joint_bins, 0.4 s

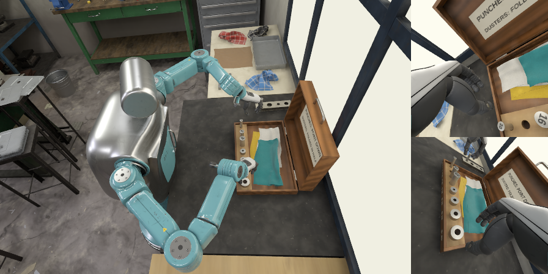R joints 101 50 -88 118 -102 57 -158, 492 -114 133, -1 0 -100, 64 77 0, 51, tips 15 14 125, 21 79 126, 4 80 126. L joints 97 54 -83 118 52 -88 81, 545 253 128, 0 0 -100, -95 -32 0, 36, tips 15 -21 125, 21 -72 125, 4 -72 125. Torso joints 223. Base. Camera 461 -613 1005, -13 63 -77, 99 5 -12

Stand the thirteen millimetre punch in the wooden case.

128 128 128 128 128 128 128 136 128 128 128 128 128 128 128 128 128 123 140 133 99 126 134 121 95 128 128 128 128 128 128 128 128 128 128 128 128 128
